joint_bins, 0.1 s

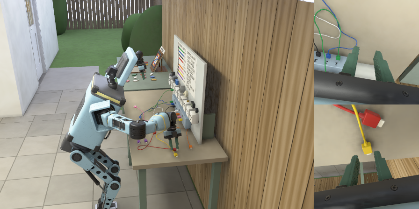R joints 130 60 -104 107 -106 97 -56, 513 -408 54, 10 -40 -91, 98 21 1, 30. L joints 154 83 -88 108 -80 113 -153, 404 480 255, 20 0 -98, 0 100 0, 30. Torso joints 375. Base. Camera 134 -2139 1160, 14 90 -41, 99 -15 0

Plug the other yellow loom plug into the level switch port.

125 128 127 127 125 125 129 69 128 128 128 128 128 128 128 69 128 128 128 128
